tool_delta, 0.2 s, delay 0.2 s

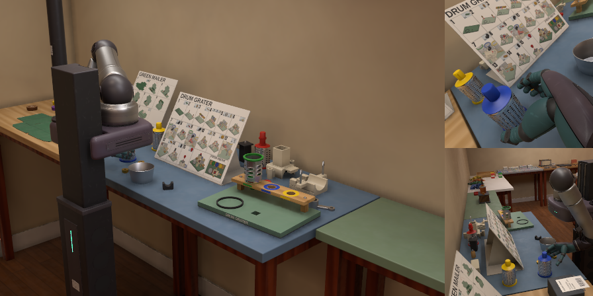R -415 811 2378, 31 50 81, 93 0 -36, 81, tips 15 -2 125, 22 95 126, 4 95 125, -13 95 122, -27 96 106. Base. Camera 1759, 0 32 95, 100 0 0

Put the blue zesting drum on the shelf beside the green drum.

R500502501t500500500i500500500m500500500r500500500l500500500
